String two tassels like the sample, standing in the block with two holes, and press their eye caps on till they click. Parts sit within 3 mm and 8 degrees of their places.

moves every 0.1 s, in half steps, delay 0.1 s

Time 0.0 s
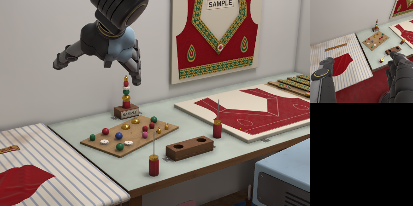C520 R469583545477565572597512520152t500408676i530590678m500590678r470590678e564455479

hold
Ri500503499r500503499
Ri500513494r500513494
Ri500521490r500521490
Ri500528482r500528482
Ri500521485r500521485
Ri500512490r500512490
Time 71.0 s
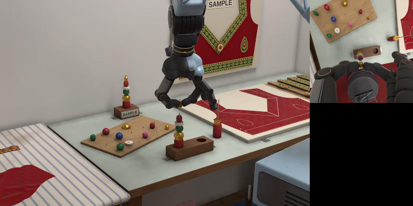C520 R521633616499598522593493536008t500482658i530595677m500514660r470594676e538482521

hold
hold
hold
R501500502
R501502506
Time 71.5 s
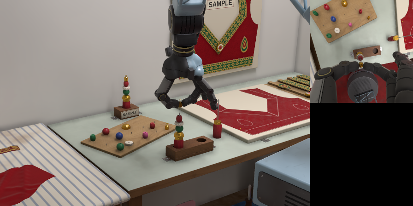C520 R521633616499598522593493536008t500482658i530597675m500514660r470597675e538483522

R499504507
R499508507
R498510505
R499512503
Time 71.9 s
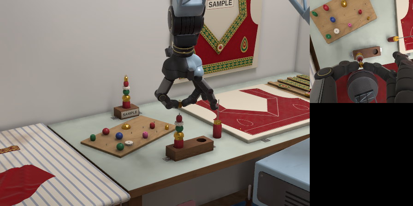C520 R521634617499598522593493536008t500482658i530597675m500514660r470597675e537484523

R500510500
R500510500
R500510500
R500510500
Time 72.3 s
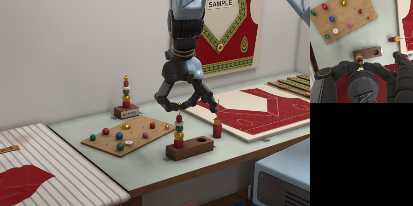C520 R521636617499598522593493536008t500482658i530597675m500514660r470597675e537485524

R500508500
R501506502
R501506502
R502508499
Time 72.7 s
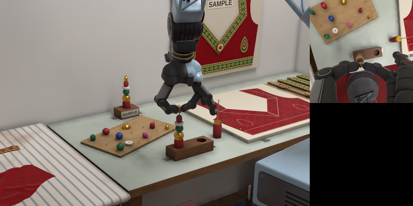C520 R520638617499598522593493536008t500482658i530597675m500514660r470597675e536486525

R502510499
R500512500
R500510500
hold
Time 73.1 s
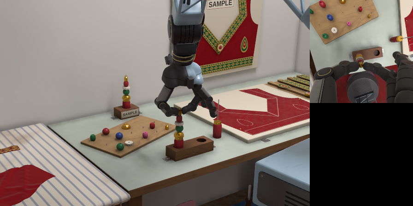C520 R521641617499598522593493536008t500482658i530597675m500514660r470597675e536487526

R500498500t500504498m500494497
Ri500499500r500499500
Rr500498501
Ri500498501
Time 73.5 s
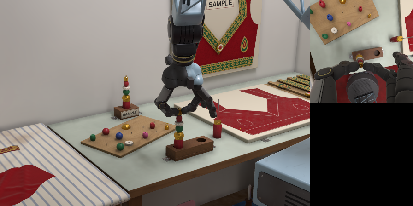C520 R521640618499598522593493536008t500482658i530596676m500514660r470597675e536487526

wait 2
Rt500502499m500497498
R499498498t500500501i500501499m500499500
Rt500499500m500501500
Rt500499500
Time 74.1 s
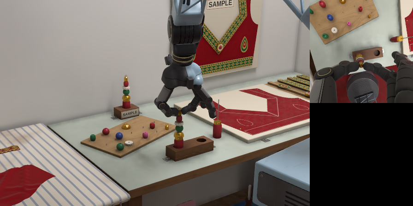C520 R520640617499598522593493536009t500482658i530595676m500515660r470595676e536487526

Rt500499499m500501499
R501498502498500501500t500498499
R501488502491500500500t500498499m500502499
R501476502481500497500t500498500
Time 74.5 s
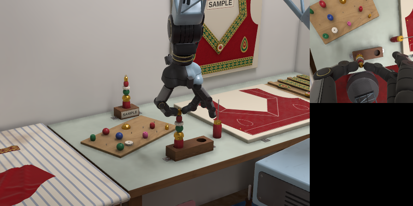C520 R521640617499598521593494536012t500480657i530596675m500516660r470595676e536487526

R502478504472500497500t500499500i500505498m500502500r500506497
R502486504470500496500t500502501i500529481m500499501r500529481
R502496504479500496500t500506501m500496501r500529481
R501500502491500500500
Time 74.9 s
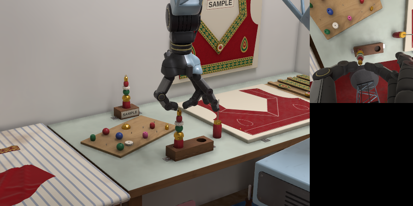C520 R521636618502600502593498536012t500481658i530616663m500516660r470617664e537490531

Rt500505500m500495500
Rt500504500m500494500
R500502500t500504500
Rt500504500m500495500
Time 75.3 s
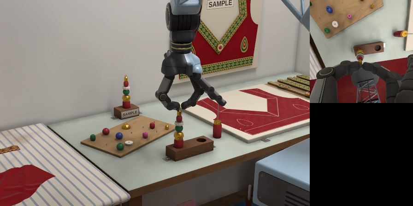C520 R521636618501600501593499536001t500486658i530624657m500510661r470625657e538490532

Rt500504499
Rt500500499m500498499
R500502500t500505496i500497503m500490494r500498502
R500508500t500503498i500493506m500494497r500491508
R500512500t500502499i500493506m500497498
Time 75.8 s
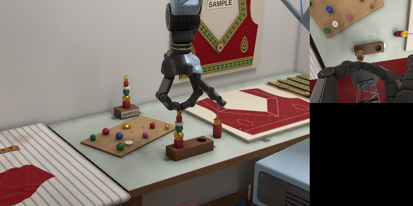C520 R521636618501600501593499536000t500488658i530624657m500508660r470624657e538490532

R500514500i500492506
R500518500t500507497i500493505m500489494r500498502
R500518500t500512493i500492505m500480487r500498501
R501518497t500515492i500492505m500475484r500496503
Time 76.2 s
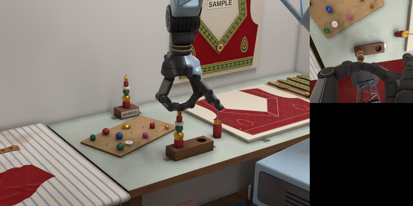C520 R521638618501600501593499536000t500489656i530615664m500507658r470616664e537491533

R501518497i500492505r500495503
Ri500493504r500497502
R500520500i500493504
R502522499i500493504r500501499
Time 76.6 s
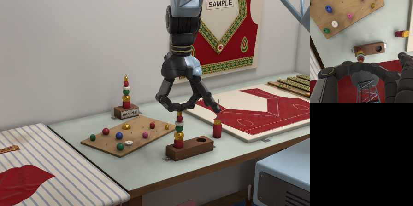C520 R521638618501600501593499536000t500490655i530605670m500507658r470606671e537491533

Ri500494503
Ri500494503
Ri500495503
Ri500496503
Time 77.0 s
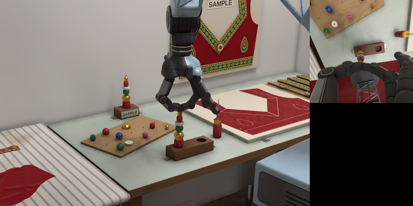C520 R521638618501600501593499536000t500490655i530598674m500507658r470603673e537491533

Ri500497502r500505497
hold
hold
R500504500
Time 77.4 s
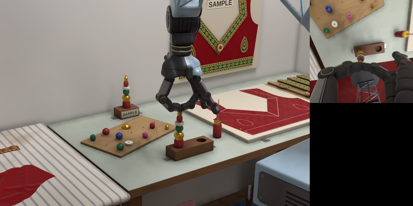C520 R521638618501600501593499536000t500490655i530595676m500507658r470606671e537491533

R500506500m500476485
R500504500t500509495i500508496m500484490r500505497
R501498497t500499499i500519489m500499497r500510493
R500492500t500492502i500523486m500510501r500509493
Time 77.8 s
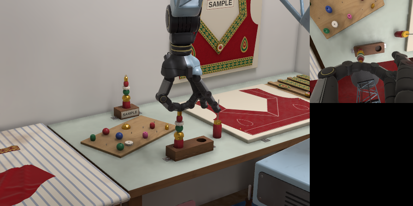C520 R521638618501600501593499536000t500489656i530596676m500507659r470608670e537491533

R500486500t500491502i500520487m500511502r500515488
R500488500i500514490m500509502
Ri500508493r500511491
R500500500t500498500r500505496
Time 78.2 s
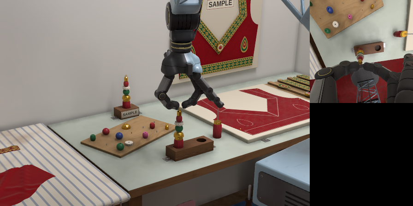C520 R521636618501600501593499536010t500482658i530621660m500516660r470620661e538490532

Ri500503498
R503498501t500499500i500505496
R517494512504500500500t500496500m500504500r500501499
R536490526510498502500t500492500i500501499m500507500
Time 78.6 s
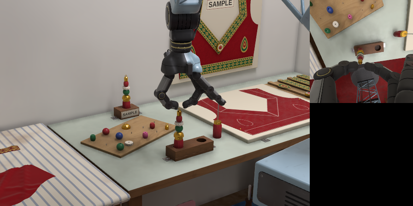C520 R521635618501600501593499536013t500480658i530625657m500517660r470623658e538489532

R556498541520496504500t500489501m500510500
R569510550527494507500t500489501i500501499m500510500
R572520553532494508500
R571524549535494509500
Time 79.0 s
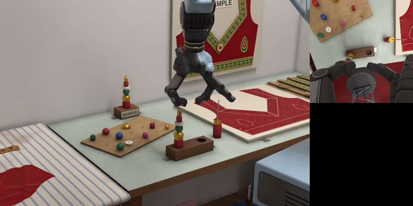C520 R533636627497599516592496539034t500470658i530623659m500528660r470623658e547486535

R557526540529496507500t500498500m500502500
R544522530524496505500
R536520526521496504500
R534520522520498504500
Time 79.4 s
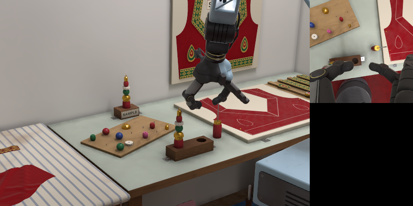C520 R543640635493594533591493541039t500467658i530623659m500530660r470623658e557484541

R533520520518498505500
R529522520515496504500
R529522520515496504500
R529524520516496506500e587520546
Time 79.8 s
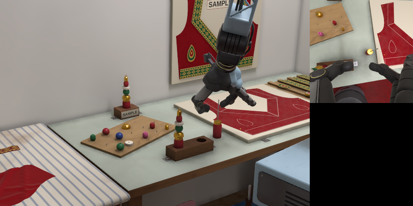C520 R550644640489589544590490542040t500467658i530623659m500530660r470623658e573485550

R535536524520496506500
R539552528522496505500e583552563
R533556525518498505500e566556558
R517548514511498506500e541546543
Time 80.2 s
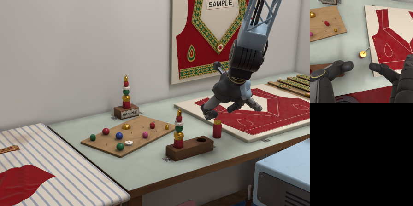C520 R557652645486582556589486543040t500467658i530623659m500530660r470623658e589492561

R506532504e523530527
R503518501503500501500
hold
hold
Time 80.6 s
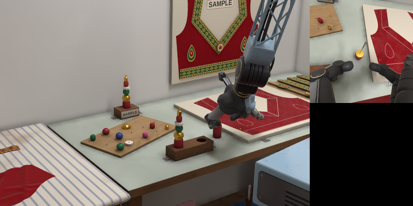C520 R559659648483578560589486543040t500467658i530623659m500530660r470623658e594499567

hold
hold
hold
R491506515
R483514530
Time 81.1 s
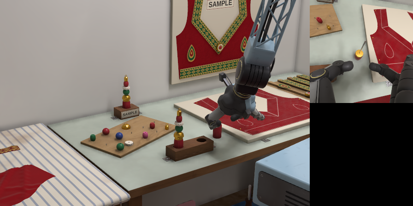C520 R559659649483578560589486543040t500467658i530623659m500530660r470623658e594499567

R477522537
R480524533
R485528524
R489530518
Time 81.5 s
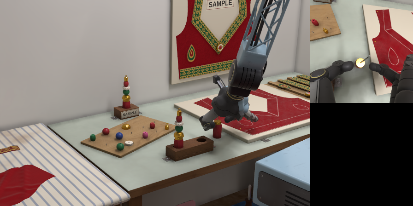C520 R555664655483579560589486543040t500467658i530623659m500530660r470623658e591504570

R495520509
hold
hold
Rt500504500m500498500
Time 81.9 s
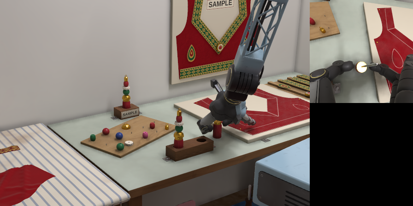C520 R554667657483578560589486543040t500467658i530623659m500530660r470623658e590508573

Rt500507500m500495500
hold
Rm500495500
Rm500495500
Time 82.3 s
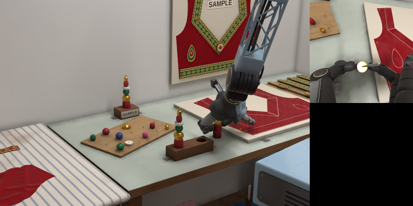C520 R554667657483578560589486543029t500473658i530623659m500526660r470623658e590508573

Rt500502500m500495500
Rt500499500m500495500
Rt500500498i500501499m500497498r500501499
Rt500502497i500498502m500494496r500497502
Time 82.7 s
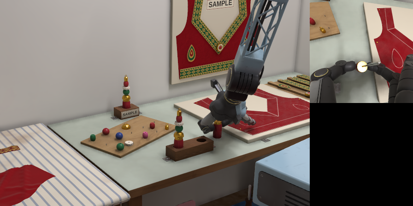C520 R554667657483578560589486543026t500473659i530623659m500522661r470623658e590508573

Rt500505496i500493506m500492495r500493506
Ri500491507m500493497r500491507
R500496500t500506498i500490507m500492498r500493505
R497490499500498500500i500492506r500494504
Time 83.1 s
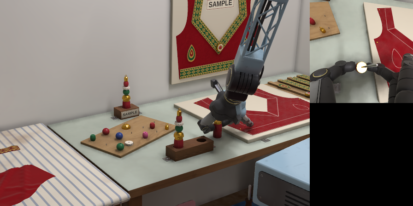C520 R554667657483578560589486543024t500474657i530614666m500521659r470613667e590508573

R492478493500492500500i500492505r500493505
R487468486500484500500t500507498i500492505m500491497r500492505
R483468481500474500500i500495503
R479474477500466500500i500495503r500498501
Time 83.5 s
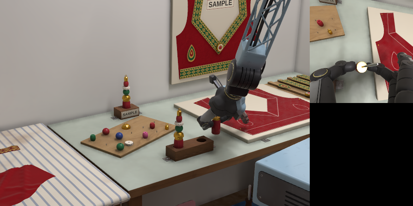C520 R552662655479578558585486550024t500474657i530606671m500521660r470606671e592505571

R479478477501462502500i500495503r500497501
R479480479499462503500
R479482479499462503500m500491496r500496502
R478484481499460503500r500495502
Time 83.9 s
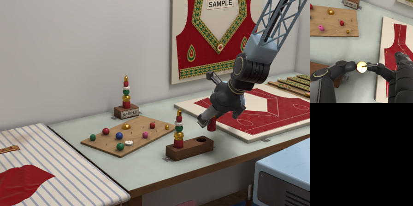C520 R546658649463578550567486573023t500474658i530601674m500521660r470602673e612504571

R478486479499460503500
R480488480501462502500r500496502
R480488480501462502500r500496502
R478490479499462503500
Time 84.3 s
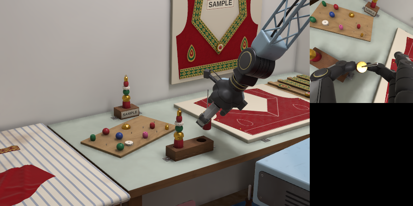C520 R541655644451578538544485588023t500474658i530600674m500521660r470597676e629509572

R478490481499462503500
R478492479498462501500
R475494478498462501500
R474498477499462503500
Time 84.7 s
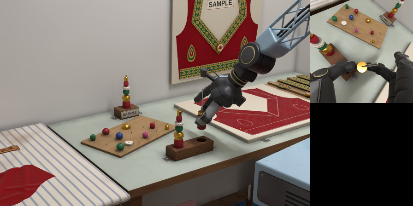C520 R537653640443579525522486596023t500474658i530600674m500521660r470595677e642517573

R474500477499462503500
R472504473501464502500e543576512
R471510476501472502500e523560512
R477514478499480503500e508544512
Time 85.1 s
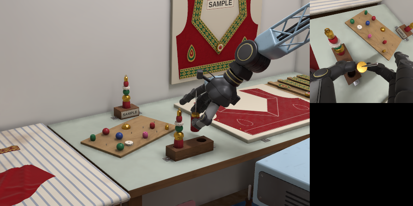C520 R531654634438578508494485599023t500474658i530600674m500521660r470594677e653534576

R483510486498488501500e501526508
R492504493
R497502497
R499500498
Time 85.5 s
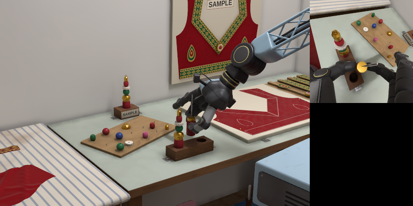C520 R529656632438578504489486598023t500474658i530600674m500521660r470594677e653538577

hold
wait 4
R502500499
R506500499
R510500498503500501500
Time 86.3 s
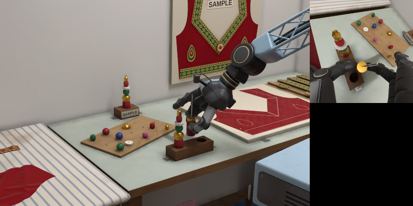C520 R529656632438578504489486598023t500474658i530600674m500521660r470594677e653538577

R512498497
R511498495
R510500498
R510502498502500499500
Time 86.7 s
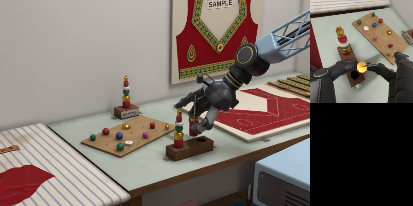C520 R531656631437578505489485598023t500474658i530600674m500521660r470594677e655537576

R512500497
R512500497
R512500497503500501500
R510502498
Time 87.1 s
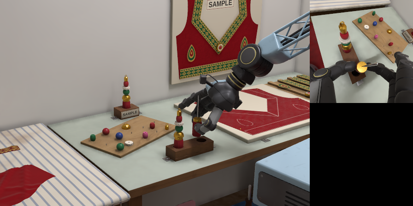C520 R534656631437578506489484598023t500474658i530600674m500521660r470594677e657537575

R509500496
R510502498502500499500
R510502498
R510504498503500501500
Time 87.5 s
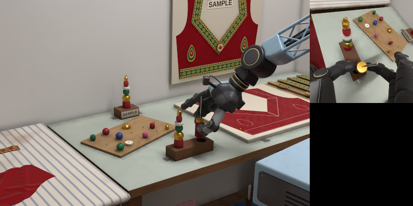C520 R536656630437578507489482598023t500474658i530600674m500521660r470594677e659536574

R508506499
R505510498
R501510497
R499512498
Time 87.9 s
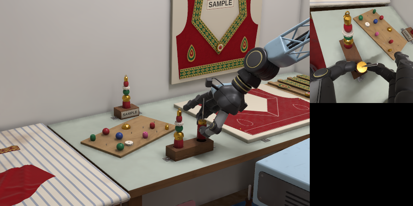C520 R537658630437577508489481598023t500474658i530600674m500521660r470594677e660538574

R500510500
R500512500
R500510500
R500498500
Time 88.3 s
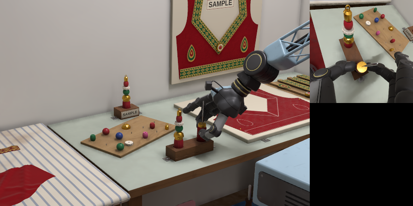C520 R537660630437577508489482598023t500474658i530600674m500521660r470594677e660539574

hold
hold
R500500500
hold
hold
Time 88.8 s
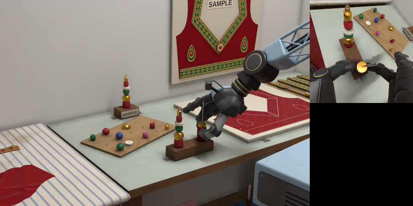C520 R537659630437577508489481598023t500474658i530600674m500521660r470594677e659538574

hold
R500500500497500497500
R502502499494500496500
R500504500494500496500
R501508502
